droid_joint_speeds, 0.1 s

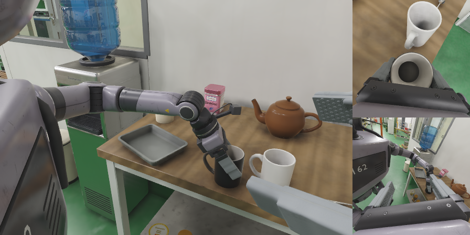R joints 66 27 -25 98 -56 87 -58, 377 -71 374, -31 91 -27, 82 40 41, 94. L joints 56 61 -60 103 -115 59 19, 538 299 61, 53 -22 -82, -36 -93 1, 83. Torso joints 341. Camera 232 -209 488, 24 86 -44, 96 -27 -1

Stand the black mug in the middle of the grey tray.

[0.00, 0.01, 0.01, 0.01, 0.01, 0.00, 0.00, 0.00, 0.21, 0.06, 0.12, 0.09, 0.19, 0.28, -0.03, 0.28, 0.000]
